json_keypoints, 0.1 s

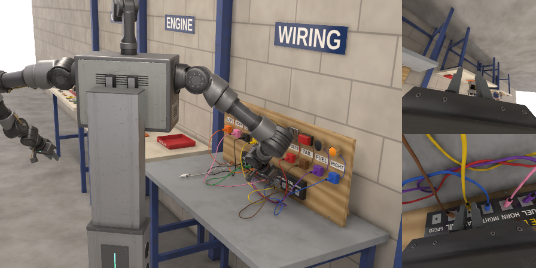R 412 -597 68, 38 -52 -77, 81 58 0, 12. L 383 487 137, 69 -18 -71, 26 97 0, 30. Base. Camera -1596 -484 865, 95 12 -27, 13 -99 3
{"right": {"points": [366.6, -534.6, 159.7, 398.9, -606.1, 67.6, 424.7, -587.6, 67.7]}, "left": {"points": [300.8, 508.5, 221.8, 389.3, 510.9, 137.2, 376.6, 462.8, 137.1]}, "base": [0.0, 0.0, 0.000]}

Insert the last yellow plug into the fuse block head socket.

{"right": {"points": [368.9, -546.9, 161.9, 407.1, -615.2, 70.4, 423.3, -603.4, 70.5]}, "left": {"points": [300.6, 508.5, 221.9, 389.2, 510.8, 137.2, 376.5, 462.8, 137.2]}}
